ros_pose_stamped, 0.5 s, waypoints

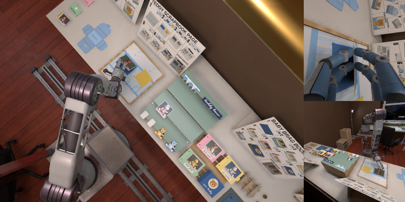R 673 375 61, 63 56 -53, 66 -2 75, 0, tips 18 -7 146, 18 7 146, -18 6 147, -18 -8 146. Base. Camera 620 -13 1192, 3 6 -100, 75 -66 -1
pose: {position: {x: 0.6728, y: 0.3752, z: 0.0613}, orientation: {x: 0.535, y: 0.694, z: 0.474, w: 0.088}}
gripper: {position: 0.0000}
thumb: {thumb_x: 0.0184, thumb_y: -0.0069, thumb_z: 0.1458}
index: {index_x: 0.0184, index_y: 0.0072, index_z: 0.1459}
middle: {middle_x: -0.0184, middle_y: 0.0063, middle_z: 0.1466}
ring: {ring_x: -0.0184, ring_y: -0.0075, ring_z: 0.1462}
base: {forward: 0.0000, left: 0.0000, turn_left: 0.000}

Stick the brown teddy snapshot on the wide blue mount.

pose: {position: {x: 0.6859, y: 0.3746, z: 0.0611}, orientation: {x: 0.599, y: 0.700, z: 0.389, w: -0.020}}
gripper: {position: 0.0424}
thumb: {thumb_x: 0.0184, thumb_y: -0.0292, thumb_z: 0.1469}
index: {index_x: 0.0184, index_y: 0.0291, index_z: 0.1468}
middle: {middle_x: -0.0184, middle_y: 0.0291, middle_z: 0.1469}
ring: {ring_x: -0.0184, ring_y: -0.0348, ring_z: 0.1465}
base: {forward: 0.0000, left: -0.0001, turn_left: 0.000}
